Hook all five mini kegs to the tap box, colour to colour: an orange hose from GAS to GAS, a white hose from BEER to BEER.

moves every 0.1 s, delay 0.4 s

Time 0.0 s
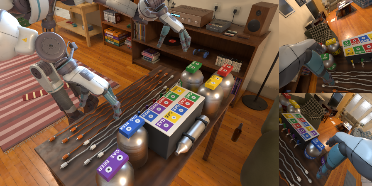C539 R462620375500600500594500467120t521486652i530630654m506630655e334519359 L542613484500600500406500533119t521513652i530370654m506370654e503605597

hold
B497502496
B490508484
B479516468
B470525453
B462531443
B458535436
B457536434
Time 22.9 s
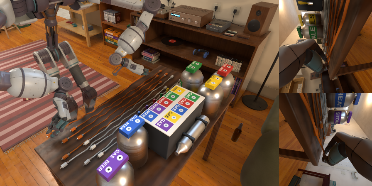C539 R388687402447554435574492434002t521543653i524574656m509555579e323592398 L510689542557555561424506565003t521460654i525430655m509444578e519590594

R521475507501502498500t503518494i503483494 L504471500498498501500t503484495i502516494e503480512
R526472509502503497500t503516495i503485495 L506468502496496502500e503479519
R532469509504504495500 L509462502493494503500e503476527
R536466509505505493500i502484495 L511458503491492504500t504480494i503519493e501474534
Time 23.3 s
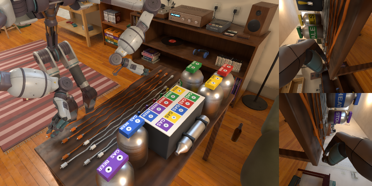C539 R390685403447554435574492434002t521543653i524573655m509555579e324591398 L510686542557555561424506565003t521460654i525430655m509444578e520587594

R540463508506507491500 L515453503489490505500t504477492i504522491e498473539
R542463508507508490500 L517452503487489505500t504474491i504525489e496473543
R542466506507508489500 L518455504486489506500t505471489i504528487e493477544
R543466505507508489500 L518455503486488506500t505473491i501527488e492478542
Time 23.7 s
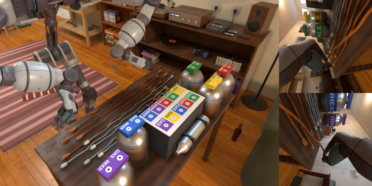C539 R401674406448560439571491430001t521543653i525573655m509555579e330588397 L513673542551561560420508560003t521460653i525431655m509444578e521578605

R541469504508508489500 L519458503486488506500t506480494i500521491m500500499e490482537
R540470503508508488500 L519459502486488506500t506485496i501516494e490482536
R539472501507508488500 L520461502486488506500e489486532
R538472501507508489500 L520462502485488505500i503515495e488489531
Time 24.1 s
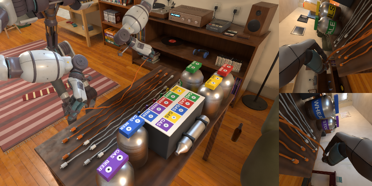C539 R419659409452573451561488422001t521543653i524573655m509555579e339584396 L519654543536576554411511545001t519459653i526431655m509444578e519567623

R538473500507508489500 L521463502485488505500e488490528
R538475501507508488500t503517495i503483494 L521465502486489506500e489489525
R537477500508508488500t503521493i503480492 L522466501486489506500
R538476499508508488500t504524492i504476491e519488501 L523466500485488506500
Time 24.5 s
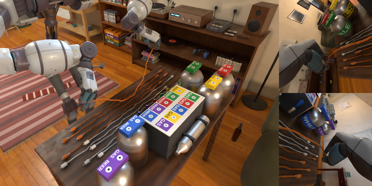C539 R436647410459584465549488414001t521543653i524573655m509555579e347582397 L526637543520588542404510526003t521461653i524431655m509444578e514561637

R538476498507508488500t505527490i505474489e521480502 L523466499485488506500
R539476498507508488500t505530488i505471487e521485503 L524468499486488506500
R540478498507508488500t505532487i502468485e519495504 L526468498485488505500
R540480497508508489500t508531487i498468484e520500505 L527471497485489506500
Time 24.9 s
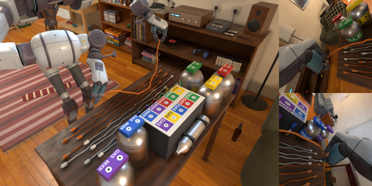C539 R452637411471593479536491407001t521543653i524573655m509555579e355580397 L534623543506597525400505508003t522460653i525430655m509444578e510558646

R542479497507508488500i501468485e523500507 L529470495485489506500t503481494i502519492m500500501
R543479497507508488500t512531487e524500508 L531471493486488506500t504477493i503523491
R546481497507508488500i505469486e527500509 L533473491486488505500t504474491i504525489
R548482496507508488500e529500511 L536475488485488505500t505471490i506528488
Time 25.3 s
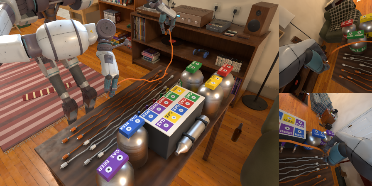C539 R469628410485598492524495403000t516545652i528572655m509555579e365576399 L544610541495600504401495490003t522460653i525430655m509444578e508556651

R551484497507508488500e532501513 L538480486486489505500t505469488i505531485
R552485498506508489500e534499515 L539483482486490505500t506468488i504533484
R553490499506507490500e535500517 L539492479488490505500t506467487
R554491501505505491500 L539496475490491503500i506532484
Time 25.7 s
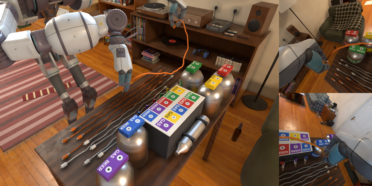C539 R488620409500600503512503401000t519544653i525572655m509555579e376576403 L557598536487598483404483476002t521460653i527431655m509444578e508554650

R555495503503503494500 L536505472493494502500
R555501507501502496500 L532514469496497500500e513499468
R555507512499501496500t510532486 L527522468498499497500
R551512517497500494500e536502529 L520529469498500494500
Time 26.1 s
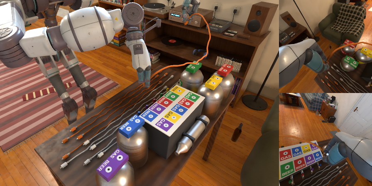C539 R511614409515598512502512401000t520544653i526573655m509555579e391575410 L572592527483591463411470467002t521459653i525431655m509444578e512553641

R545521523495500490500e526511523 L510537472497500490500
R539525526494500486500e516519517 L502539475496500486500
R530531529494500484500e507526512 L492540481495500484500
R524530528495500484500e501527508 L487537486495500484500
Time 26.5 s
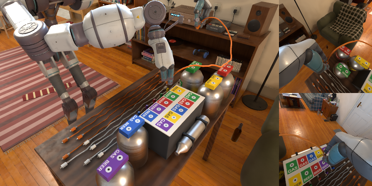C539 R534615412521597514500514401000t520544653i526573655m509555579e409575422 L585598514484589458412468465002t520459653i525431655m509444578e517554629

R517532526495500486500e499527506 L484535491495500486500
R512533522496500488500e499527506 L484534494496500489500
R509528515497500491500e498521505 L488528496497500492500t507470489i505529486
R506524510498500494500t508526490i503474489m500501499 L492523497498501494500t506477492i504523490m500500499
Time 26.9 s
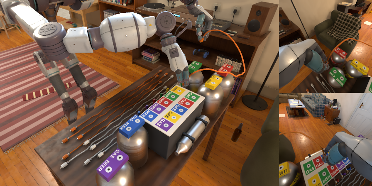C539 R550625422538592507502507400000t522544653i526573655m509555579e414583428 L586613505500588452408482466002t521459653i525431655m509444578e517560629

R503520507499500496500t507520494i501481493m500501498 L496518499t505484496i502517494
R502514505t506515495i501485495m500501499 L497512500499500498500t504485496
R501507502 L499506500t505486496i494517493
R500503501t502516495i502485495m500500501 L499503500t506485496i501517494
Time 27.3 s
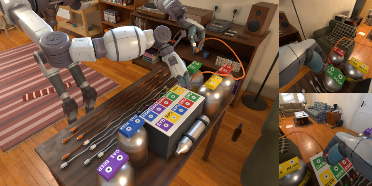C539 R556637429551586503503501400000t522544653i526573655m509555579e414593431 L581625502513585448406494467002t521459653i525431655m509444578e517566631

R500500500
hold
Lt502484496i502516494m500500501
hold
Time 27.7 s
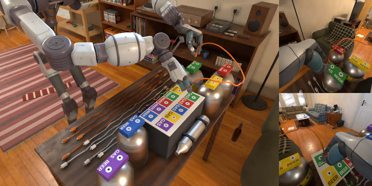C539 R557642431553585502502501400002t526543653i524573655m509557577e414595431 L581630502515584447406496467003t522460654i524430655m509444578e516567631

Rt500516495
hold
hold
hold
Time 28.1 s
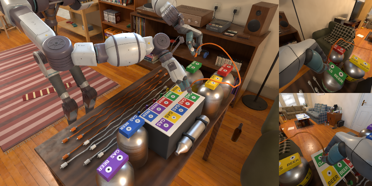C539 R557642431553585502502501400002t525543653i524573655m509556578e414595431 L581630502515584447406496467003t523461654i525430655m509444578e516567631

hold
hold
Lt501484495
hold
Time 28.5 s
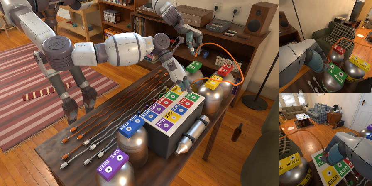C539 R557642431553585502502501400002t524543653i524573655m509556578e414595431 L581630502515584447406496467003t523461654i524430655m509444578e516567631

hold
Rt500516495i503484495
hold
R503501501498500499500t500519494i503481493 L500501496500500498500t502481494i504520492
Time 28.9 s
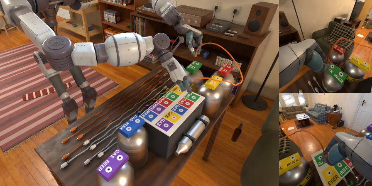C539 R557642431553585502502501400002t524543653i524573655m509556578e414595431 L581630502515584447406496467003t523461654i524430655m509444578e516567631

R510503503493500497500i503480493 L500503486499500494500t502480494
R514506505490500495500 L500506480498500492500
R514508504490501496500t503521493i504478492 L501508480498500492500t502478493i502522490
R510508500493501497500 L502507487499500495500t503480494i502520491
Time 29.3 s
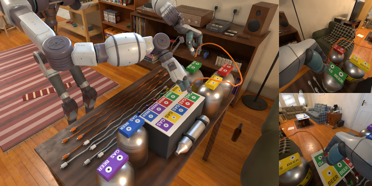C539 R557642431554584501502500400002t522543653i524574656m509556578e415595432 L581630501516584447406497467003t522461654i525430655m509444578e517567631

R505506499t503519493i503480492 L503506494499500497500
R501505497e501499501 L502504499i503520492e501499497
hold
L500500500
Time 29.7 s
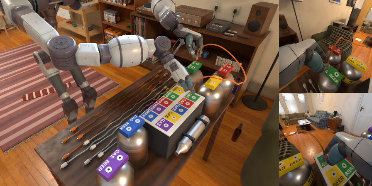C539 R562645432557581491502487401001t522544653i525573655m509556578e419597437 L581633494523581446406505467002t521460654i525431655m509444578e518571625

R500500500
hold
hold
hold
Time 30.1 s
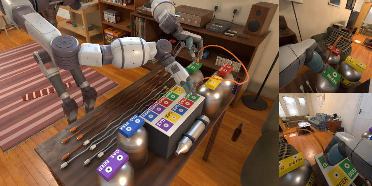C539 R563646431558581490501487401002t522543653i524573655m509557578e419597437 L582634494524580445406506467002t521460654i524431655m509444578e518570624

hold
R501502500 L500502499
R502504499 L501504498
R502505499 L501505498
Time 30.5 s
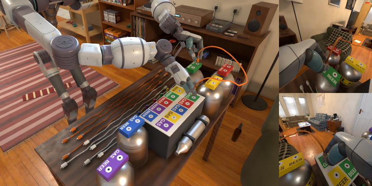C539 R563646431558581490501487401002t522543653i524573655m509557578e419597437 L582634494524580445406506467002t521460654i524431655m509444578e518571624

R501505498 L502504499
R500505498 L502504500
R500505499 L501505500
R501506499t502524492i504476491 L501506499501500501500t504478493i504522491
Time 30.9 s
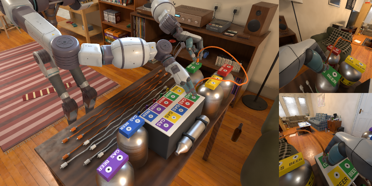C539 R563647431558581490501487401002t522543653i524573655m509557578e419597438 L582635493524580445406506467002t521460654i524431655m509444578e518571623

R501508500t503527490i505473489 L501508499t505474491i505526489
Rt503531487i506469486 Lt505470489i506530486
R501506499500500501500t504535485i507465483 Lt505466487i506533484
Rt505538483i508462481 Lt506462484i508537481
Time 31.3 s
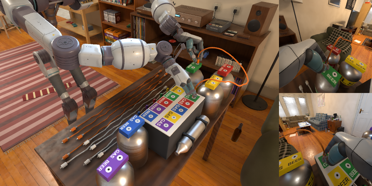C539 R563648430558581490501487401002t522543653i524573655m509557578e420598438 L582636493524580445406506467003t521460654i524431655m509444578e519572623

Rt505539481i508460479 Lt506459482i508540478
hold
hold
R502507498 L502507500
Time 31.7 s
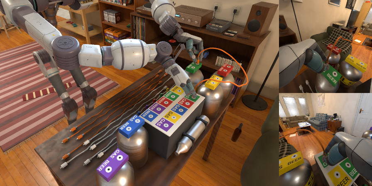C539 R563649430558581490502487401000t522544653i524573655m509557578e420598438 L582636493524580445406506467002t521460653i525431655m509444578e519572623

R502509497 L503509500
R502510496 L503510500
R502511496 L503511500
L503512499
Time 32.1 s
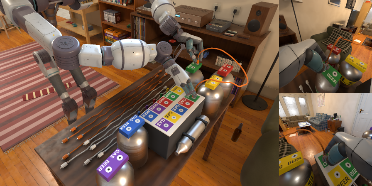C539 R563649430558581490502487401000t522545653i524573655m509557578e420598439 L582636493524580445406506467002t521459653i525431655m509444578e519572623

R503511497 L503512499
hold
R503511496
hold
